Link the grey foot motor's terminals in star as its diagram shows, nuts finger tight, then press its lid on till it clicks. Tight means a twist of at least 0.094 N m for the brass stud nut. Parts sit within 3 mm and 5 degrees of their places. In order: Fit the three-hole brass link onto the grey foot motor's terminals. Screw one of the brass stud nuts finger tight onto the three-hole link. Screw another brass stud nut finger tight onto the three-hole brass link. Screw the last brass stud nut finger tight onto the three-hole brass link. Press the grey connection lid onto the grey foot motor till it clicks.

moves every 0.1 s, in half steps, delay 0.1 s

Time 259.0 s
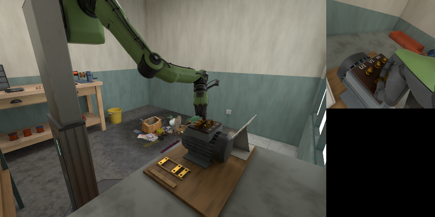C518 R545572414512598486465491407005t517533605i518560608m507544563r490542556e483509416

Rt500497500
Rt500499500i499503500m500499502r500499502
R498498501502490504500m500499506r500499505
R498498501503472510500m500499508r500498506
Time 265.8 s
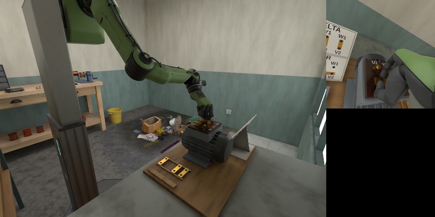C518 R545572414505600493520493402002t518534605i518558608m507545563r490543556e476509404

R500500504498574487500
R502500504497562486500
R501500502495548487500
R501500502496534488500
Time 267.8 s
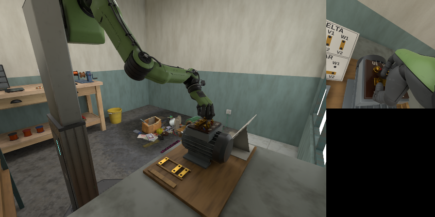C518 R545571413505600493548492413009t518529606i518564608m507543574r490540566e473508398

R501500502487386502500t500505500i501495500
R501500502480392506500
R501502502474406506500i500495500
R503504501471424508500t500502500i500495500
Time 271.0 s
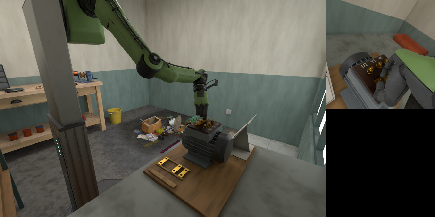C518 R545572414509599490485491402007t518531605i518562608m507545563r490543556e480509412

R500496496500400518500i500503500m500499504r500499504
R500496496498388510500t500500501m500498507r500498506
R501498497496384504500m500498507r500498507
R500500500492382502500m499500506r500499505
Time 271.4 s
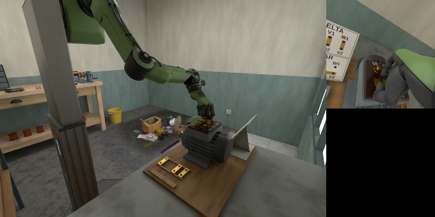C518 R545571413505600493557491418009t518530606i518565608m507543569r490541562e471507392

R501500502486386503500t500505500i500495500m499500505r500500504
R501502502480392505500
R503502501474406506500i501494500
R503502501472424507500t500501500i501494499m500501501
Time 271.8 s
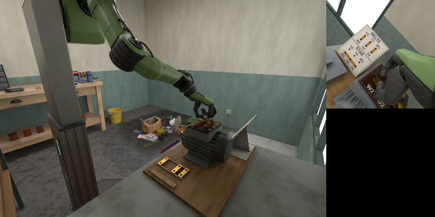C518 R545571413509599487596488474003t518534606i518561608m506543574r490541566e468498379

R502502504471442506500t500496500i500497499
R501502502476458506500t500499499i500498498
R500502500484476504500t501502498i501496497m500500497r500500498
Ri501496498r500500497
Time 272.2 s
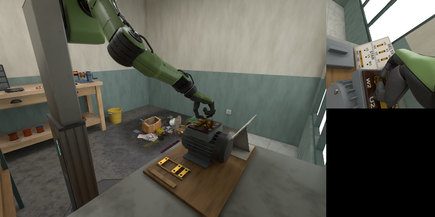C518 R546571413513595472598491516003t518533606i518558607m506544573r490541565e468494375

R497500499504506500500t500503499i501495498m500500497r500500497
R497500499513516498500t500504499i501494498m500500497r500500497
R497502499519530497500i501493497m500500497r500500497
R497502499525544496500m500500497r500500497
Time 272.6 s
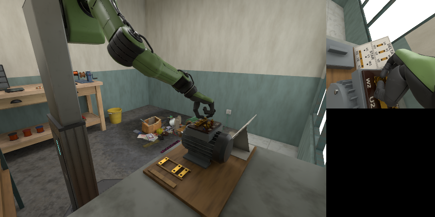C518 R546571413512596476599490509002t518534606i519558608m506544569r490541561e468494375

R497502499529560494500t501504498m500500497r500501497
R497502499529572494500m500500497r500501497
R498502501524582494500m500500497
R498502501516586496500
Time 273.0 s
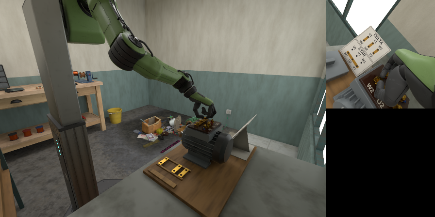C518 R545571413508599491590489458002t518534605i518558608m506544565r490542557e468499380

R499502503511590499500m500501498r500501499
R499502503509590500500
R499502503506590499500
R499500503504590498500
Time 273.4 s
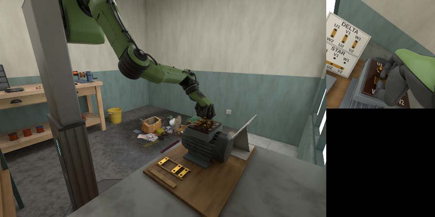C518 R545571414505600494549492413002t518534605i518558607m506545563r490543556e472508395

R499500503502588495500
R500500504500584491500
R500500504498576487500
R502500504497564486500
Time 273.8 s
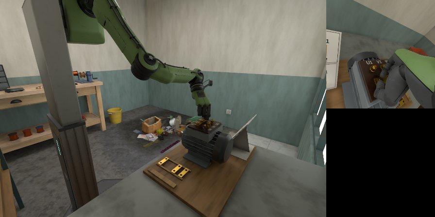C518 R545571414506599491493492401002t518534605i518558608m506545563r490543556e480509410

R501500502497548486500
R501500502496532488500
R501500502498520492500t500502499i501496498
R503500501499512494500t500500499i500499500
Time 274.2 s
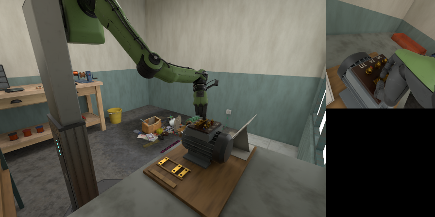C518 R545571414512598487468491406002t518534605i518558608m506545563r490543556e482509415

Rt500498500i500502500
R503500501499504498500t500496501i499503500
Rt500496501i499504500
R498500501t500498500i499504500m500500501r500500501
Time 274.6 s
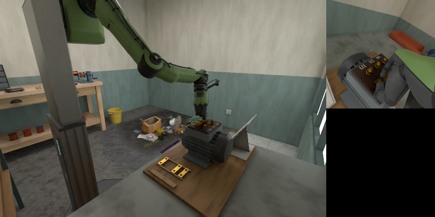C518 R545571414513598486465491407007t518531606i518562608m506545563r490543556e483509416

Rt500499500m500499505r500498505
R498500501502490504500i500501500m500500506r500499505
R500498500504472512500m500500506r500499506
R500498496505446518500m500500506r500499505
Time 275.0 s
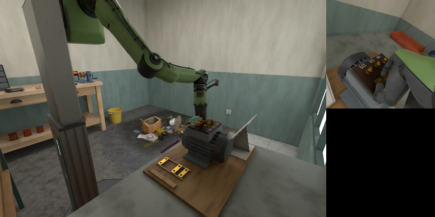C518 R545572415512599487470491405009t518530606i518564608m506544568r490541561e483509416

R500498496504418521500m500500502
R499498494502398517500m500500502
R500498496498388510500m500500502r500500501
R501498497496384505500
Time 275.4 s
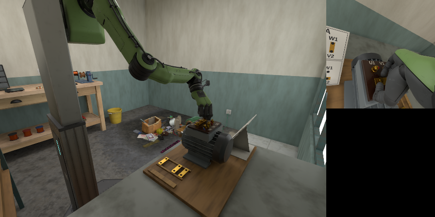C518 R545571414504600493530492405009t518530606i518564608m506544573r490540565e476509403

R500498500492382502500
R501500502487386502500t500505501i501495500
R503502501480392506500
R504502503474406506500i501495500
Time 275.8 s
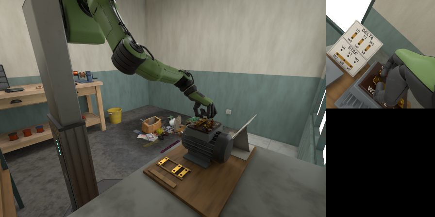C518 R545571413508599489593488466004t518533607i519561608m506544574r490540566e468498379

R501502502471424508500t500501500i500495500
R501502502471444506500t500497500i500499500
R501502502476460506500t500499498i500497498r500500499
R500502500484476504500t500501498i501496497m500500497r500500497
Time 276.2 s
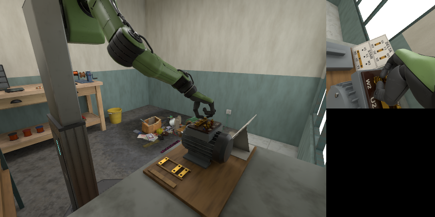C518 R546571413512596474599491511004t518532606i518559608m506544574r490540566e468494375

hold
R499500498504506500500t500503499i501495498m500500497r500500497
R497500499513516498500t500504499i500494498m500500497r500500497
R497502499519530497500i501493498m500500497
